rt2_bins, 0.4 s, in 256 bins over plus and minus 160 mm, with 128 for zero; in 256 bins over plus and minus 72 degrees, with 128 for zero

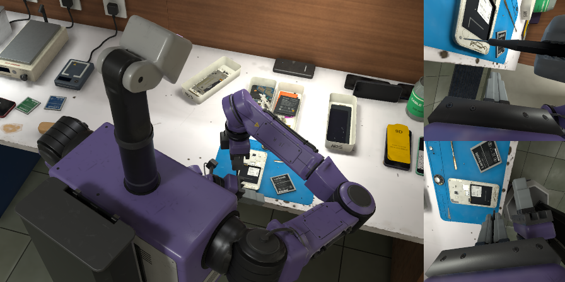R 393 1 99, 0 -1 -100, -77 -63 0, 7. L 371 -87 33, 57 -67 -47, 23 -42 88, 0. Base. Camera -346 -445 1165, 54 39 -75, 58 -81 0

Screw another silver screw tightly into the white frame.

0 128 127 128 129 128 215 255 128 128 128 128 128 128 255 128 128 128
